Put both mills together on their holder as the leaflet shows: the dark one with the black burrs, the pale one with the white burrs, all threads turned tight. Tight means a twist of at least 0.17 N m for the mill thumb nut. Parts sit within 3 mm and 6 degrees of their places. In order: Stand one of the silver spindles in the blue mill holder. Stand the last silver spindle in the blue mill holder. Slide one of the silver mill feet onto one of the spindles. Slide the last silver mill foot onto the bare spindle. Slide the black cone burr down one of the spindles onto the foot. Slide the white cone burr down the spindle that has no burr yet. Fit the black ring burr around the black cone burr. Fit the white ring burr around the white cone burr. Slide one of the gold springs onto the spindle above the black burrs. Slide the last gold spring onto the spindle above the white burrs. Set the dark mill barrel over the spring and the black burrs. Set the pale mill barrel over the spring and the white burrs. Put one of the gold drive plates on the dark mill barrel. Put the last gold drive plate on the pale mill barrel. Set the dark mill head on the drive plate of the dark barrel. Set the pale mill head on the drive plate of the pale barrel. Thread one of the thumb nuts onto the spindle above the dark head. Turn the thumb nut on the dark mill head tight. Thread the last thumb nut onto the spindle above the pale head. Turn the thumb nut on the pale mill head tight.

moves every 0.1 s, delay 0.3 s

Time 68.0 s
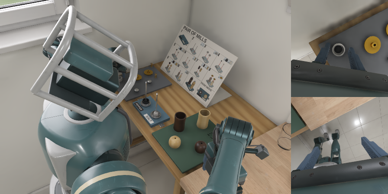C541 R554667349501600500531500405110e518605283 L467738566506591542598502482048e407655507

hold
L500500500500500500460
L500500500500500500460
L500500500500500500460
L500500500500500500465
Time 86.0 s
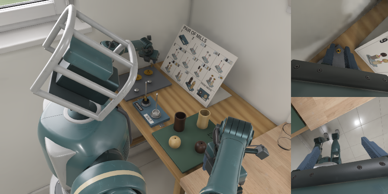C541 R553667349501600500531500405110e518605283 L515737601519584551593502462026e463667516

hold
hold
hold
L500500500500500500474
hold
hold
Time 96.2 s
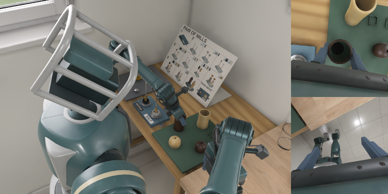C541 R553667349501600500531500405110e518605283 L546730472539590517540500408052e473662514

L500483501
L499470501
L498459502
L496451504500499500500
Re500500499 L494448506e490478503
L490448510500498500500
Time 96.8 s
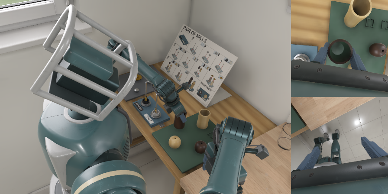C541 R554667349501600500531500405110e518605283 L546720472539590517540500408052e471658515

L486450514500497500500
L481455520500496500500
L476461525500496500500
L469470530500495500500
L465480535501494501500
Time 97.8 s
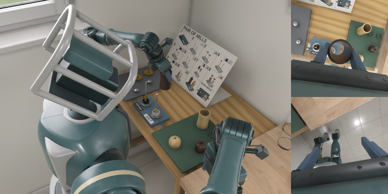C541 R554667349501600500531500405110e518605283 L524681496536590523553500415052e437650518

L474505525500495501500
L484507517500497500500
L493508508
L498506502
hold
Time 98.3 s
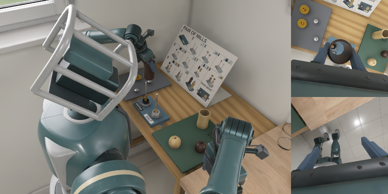C541 R553667349501600500531500405110e518605283 L508682512533590527561501421052e419654513

hold
hold
L500506500
L500515500
Re500500500 L500528500e495504498
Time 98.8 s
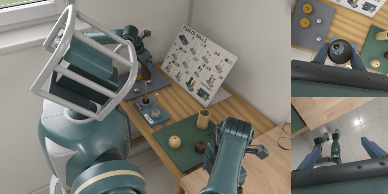C541 R553667349501600500531500405110e518605283 L507684513533590527562501421052e417654512

L500538500e494505496
L500544500
L500547499
L500548499
L500547499
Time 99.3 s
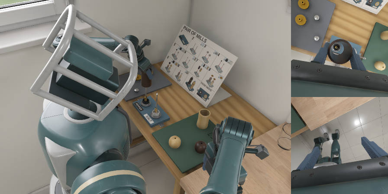C541 R553667349501600500531500405110e518605283 L507700513533590527562501421052e415656511

L499540500
L499531500
L500521500
L500513500
hold
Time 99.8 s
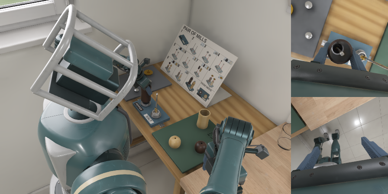C541 R553667349501600500531500405110e518605283 L506723513534590527561501421052e416655512

L500501500
hold
hold
L500501500500500500515
hold
hold
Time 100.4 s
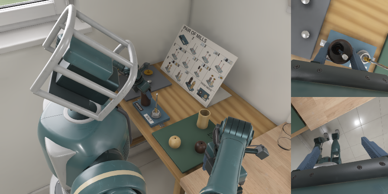C541 R553667349501600500531500405110e518605283 L506726513534590527561501421052e417655512

hold
L500496500
L500490500
L501479500
L502466499
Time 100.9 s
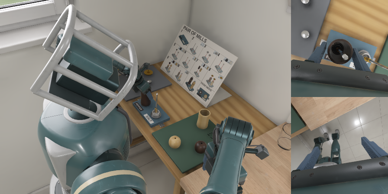C541 R553667349501600500531500405110e518605283 L506726513534590527561501421067e417655512

L506457497
L511453494500501500500
L519456490500502500500
L528464487500503500500
L537477483500504500500
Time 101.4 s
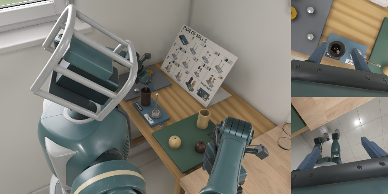C541 R553667349501600500531500405110e518605283 L509707511534590527561501421067e417655512

L543490479500504500500
L545502477500505501500e553492508
L545510477500505500500e552492504
L545514478500505500500
L545516478500505500500
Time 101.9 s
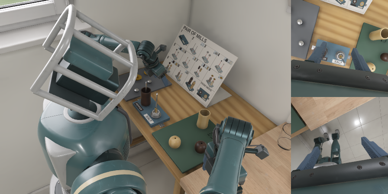C541 R554667349501600500531500405110e518604283 L528697502535590524555501417067e440652518

L545517477500505500500
L544517477500504499500
L544517478500504499500
L544518478500505500500
L542519479500505500500
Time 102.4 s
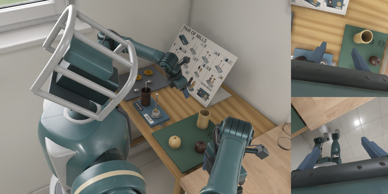C541 R554667349501600500531500405110e518605283 L552706489537590521548501412067e468652516

L538520481500504499500
L529518485500503499500
L518515491500502500500e517502490
L509509497e508500495
L503503500
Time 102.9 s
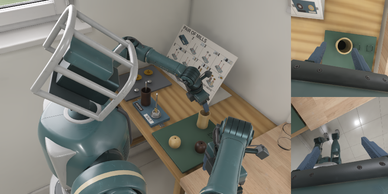C541 R554667349501600500531500405110e518605283 L573716479538590518541501409067e488656507

hold
hold
hold
L500506500499501499500
L500513499
L499520500
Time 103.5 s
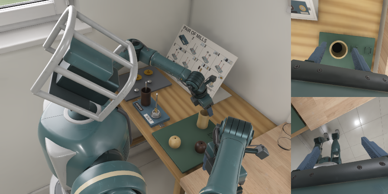C541 R553667349501600500531500405110e518605283 L575718478538591518540501408067e490656505

L500523500
L500521500
L500516500
L500509500
hold
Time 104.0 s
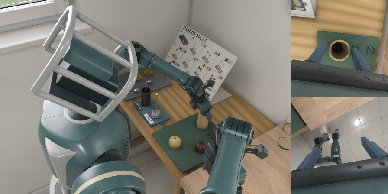C541 R553667349501600500531500405110e518605283 L575727478539590517539500408067e491661505

hold
hold
L500499500500500500460
L500500500500500500460
L500500500500500500460
L500500500500500500460
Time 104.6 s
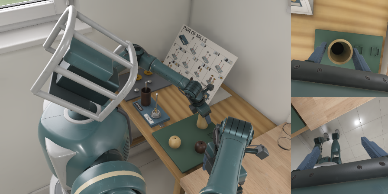C541 R553667349501600500531500405110e518605283 L575730477539590517539500408067e491662505

L500500500500500500490
L500500500500500500490
L500496500500500500490
L499489500
L496477502
L490465503500499500500
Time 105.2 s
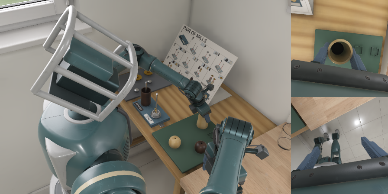C541 R553667349501600500531500405110e518605283 L575730477539590517539500408052e491662505

L480458505500497500500
L471457507500496500500e475478513
L465459509500495500500
L461462510500495500500
L457466510500494501500
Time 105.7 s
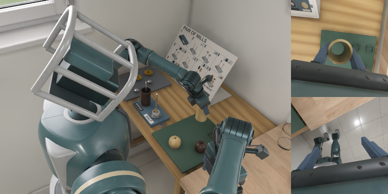C541 R554667349501600500531500405110e518605283 L569714479539590518542500409052e483654510

L455468511500494501500
L454470511500494501500
L454471511500494500500
L454473511500494501500
L456476511499494501500
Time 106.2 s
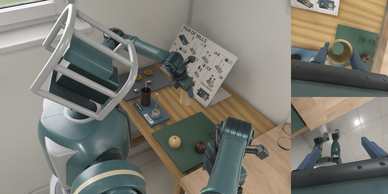C541 R554667349501600500531500405110e518605283 L547694485538590522551500414052e464648517

L460482510499494501500
L465490509500495500500
L475499506500496500500
L487507503
L495509501
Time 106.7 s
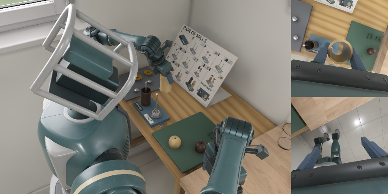C541 R553667349501600500531500405110e518605283 L524682490535590525560500420052e443648518

hold
L500501500
hold
hold
L501507500
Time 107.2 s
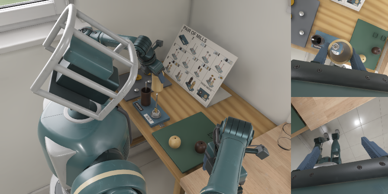C541 R554667349501600500531500405110e518605283 L519684492534590526562499421052e439649518

L501515500
L500528500
L500538500
L500545500
L500547500
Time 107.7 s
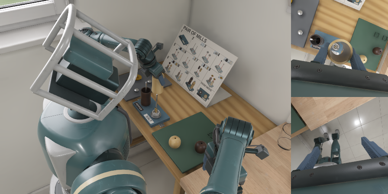C541 R554667349501600500531500405110e518605283 L519691492534590526562500421052e439651518

L499548500
L499547500
L499540500
L500531500e507503501
L500521500
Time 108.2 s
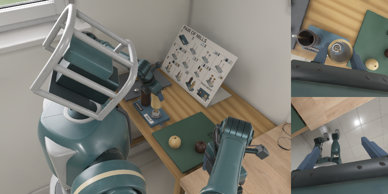C541 R553667349501600500531500405110e518605283 L519716492534590526561499421052e438656518

L500512500
L499506500
hold
hold
L500501500500500501515
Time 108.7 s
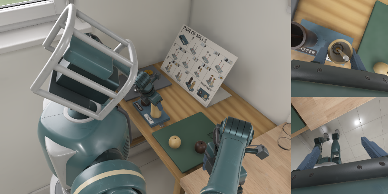C541 R553667349501600500531500405110e518604283 L519726491534590526561499421052e440657518

hold
L500501500500500500500
hold
L500499500
L500492500
L500482501
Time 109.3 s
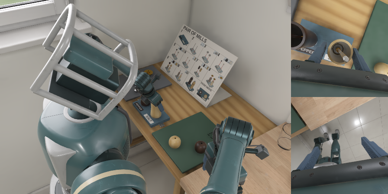C541 R554667349501600500531500405110e518604283 L519726491534590526561500421067e441657518

L499468503
L498456505
L496451513500499500500
L493453522500498500500
L489464533500498500500
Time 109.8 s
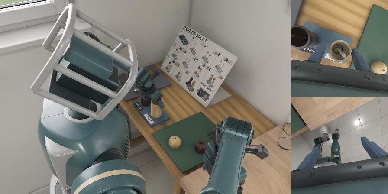C541 R554667349501600500531500405110e518604283 L519716492534590526561500421067e437655518

L486479541500498500500
L484496548500497500500e471505491
L484509551500496500500e473506489
L483518552500496501500e478505490
L483521551501497501500e482503491
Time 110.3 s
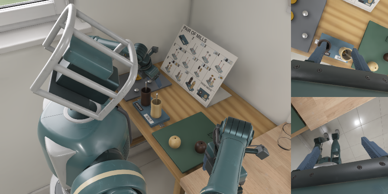C541 R553667349501600500531500405110e518605283 L514698508533590527564500423067e422654514

L483522550501497500500e486502493
L484521550501497500500e491501495
L483522550500496500500e495501497
L484523550500496500500e498501499
L484525549501497500500
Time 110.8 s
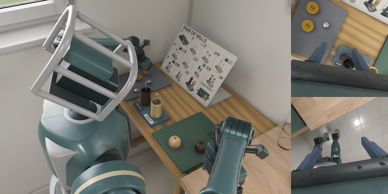C541 R553667349501600500531500405110e518605283 L505708536531591529569500427067e414656511

L484528547501497500500
L486531541500497500500
L489533534
L494528521501499500500
L497520509
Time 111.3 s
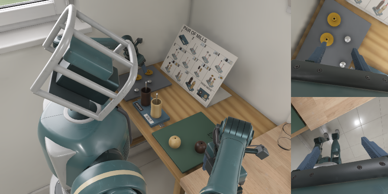C541 R553667349501600500531500405110e518605283 L496721562528591531573501432067e416656512

L500510502
L500504500
hold
hold
L500506499500500501463
